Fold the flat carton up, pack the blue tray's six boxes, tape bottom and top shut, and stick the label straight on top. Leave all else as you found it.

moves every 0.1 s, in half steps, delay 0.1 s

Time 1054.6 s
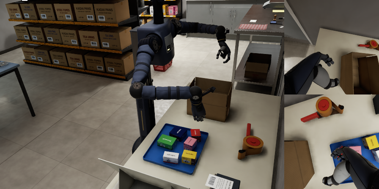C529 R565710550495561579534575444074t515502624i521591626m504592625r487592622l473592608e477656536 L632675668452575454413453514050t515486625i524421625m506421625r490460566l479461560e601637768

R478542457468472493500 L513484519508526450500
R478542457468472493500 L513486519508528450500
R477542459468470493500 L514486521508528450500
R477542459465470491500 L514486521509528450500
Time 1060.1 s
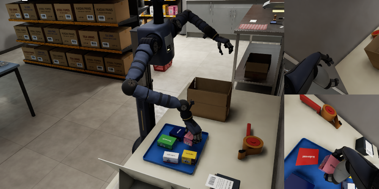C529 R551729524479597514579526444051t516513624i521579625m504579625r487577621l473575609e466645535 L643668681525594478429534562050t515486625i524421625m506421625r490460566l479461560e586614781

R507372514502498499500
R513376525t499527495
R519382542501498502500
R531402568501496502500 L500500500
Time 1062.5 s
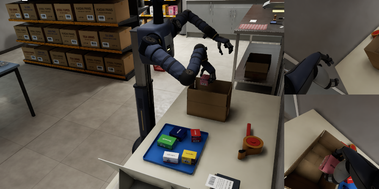C529 R592689618477596513585526454051t516513624i521579625m504579625r487577621l473575609e548650551 L643668681525594478429534562050t515486625i524421625m506421625r490460566l479461560e586614781

R501500502
R500500500
hold
hold
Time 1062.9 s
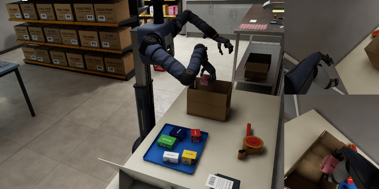C529 R592689618477596513585526454051t516513624i521579625m504579625r487577621l473575609e548650551 L643668681525594478429534562050t515486625i524421625m506421625r490460566l479461560e586614781

hold
R494546500500498500500
R489594498500496500500
R486610497
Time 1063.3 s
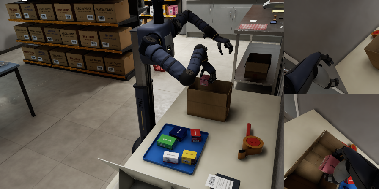C529 R592696618476596513585527455051t516513624i521579625m504579625r487577621l473575609e545655551 L643669681525594478429534562050t515486625i524421625m506421625r490460566l479461560e586614781

R487606498500498500500e471538502
R489602500e474534505
R492600501e476536509
R492598501e476538511
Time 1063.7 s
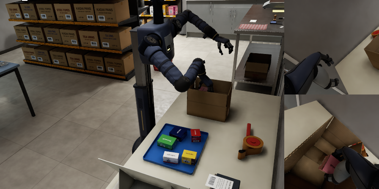C529 R590716618476596512586527456051t516513624i521579625m504579625r487577621l473575609e540661552 L643668681525594478429534562050t515486625i524421625m506421625r490460566l479461560e586614781

R492598501e478536514
R491594499e480534516
R493588498e483530517
R496564499e488524515
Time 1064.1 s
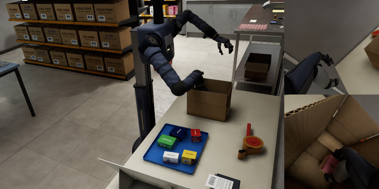C529 R588737618476596512586527456051t516513624i521579625m504579625r487577621l473575609e536669555 L643668681525594478429534562050t515486625i524421625m506421625r490460566l479461560e586614781

R498536501e495514508
R500514500
hold
hold
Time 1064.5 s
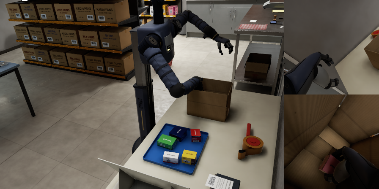C529 R587747618476596512586527456051t516513624i521579625m504579625r487577621l473575609e534673557 L643669681525594478429534562050t515486625i524421625m506421625r490460566l479461560e586614781

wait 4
Rm501490498
hold
hold
Rt500514498i499492499m500495499r500498500
Rt500501500i499500500m499500500r500499500
Rt500499500i500502500m500502500r500501500l500502500
Rt500498500i501503500m500503500r500503500l500503500
Rt500497500i501503500m500504500r500504500l500505500
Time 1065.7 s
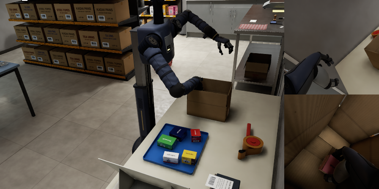C529 R587747618476596512586527456055t516511624i521581625m504581625r487579622l473576609e534673557 L643668681525594478429534562050t515486625i524421625m506421625r490460566l479461560e586614781

Rt500493500i500507500m500507500r500510500l500511500
Rt499486500i500514500m500514500r500516500l500516498
Rt499481499i500520499m500521500r500522500l500519494
Ri500515499
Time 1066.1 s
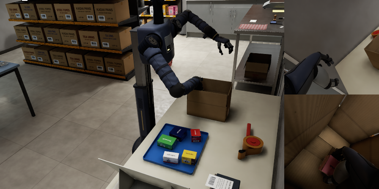C529 R587747618476596512586527456079t515499625i521594626m504593626r487593622l472592608e534673557 L643669681525594478429534562050t515486625i524421625m506421625r490460566l479461560e586614781

Rl500508496
Rl499506497
hold
hold
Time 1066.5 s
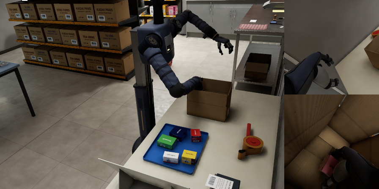C529 R587747618476596512586527456096t515489623i521605624m504605625r487605622l472603603e534673557 L643668681525594478429534562050t515486625i524421625m506421625r490460566l479461560e586614781

hold
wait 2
R500480500
R500444500
R502410499e513466478
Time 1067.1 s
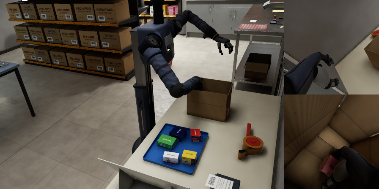C529 R587744618476596512586527456096t515489623i521605625m504605625r487605622l472604603e534671555 L643669681525594478429534562050t515486625i524421625m506421625r490460566l479461560e586614781

R508388499e522458477
R511380500e527456482
R511376502e531454487
R513376500e532450488
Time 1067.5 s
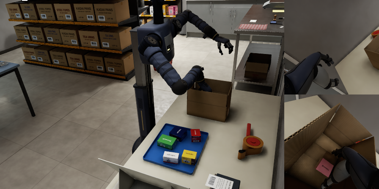C529 R589723618477596512586526456096t515489623i521605625m504605625r487605622l472604603e538664552 L643669681525594478429534562050t515486625i524421625m506421625r490460566l479461560e586614781

R510376498500500500500e533448492
R498382488501502497500e517452483
R478394470505504496500e490456465
R474422441506506494500e456462448
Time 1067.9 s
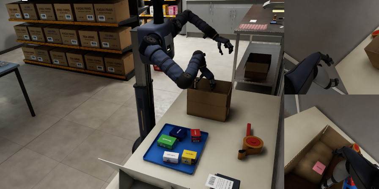C529 R590694616479597513586525455096t515489623i521605625m504605625r487605622l472604603e542651547 L644669681525594478429534562050t515486625i524421625m506421625r490460566l479461560e586614781

R488458415505508492500e428470441
R497484393505508492500e403472437
R495496374506506494500
R479500361506506494500
